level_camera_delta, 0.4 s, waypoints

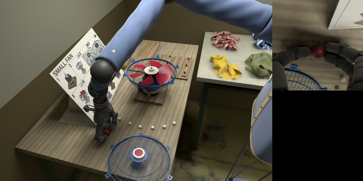R -167 789 687, 1 100 2, 32 -2 95, 34, tips 0 -29 159, 15 27 160, -15 28 160. Base. Camera 782, -3 62 78, 100 4 0

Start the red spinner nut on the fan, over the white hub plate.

R500501500500500500490t500506500i500495500m500495500 B500500500
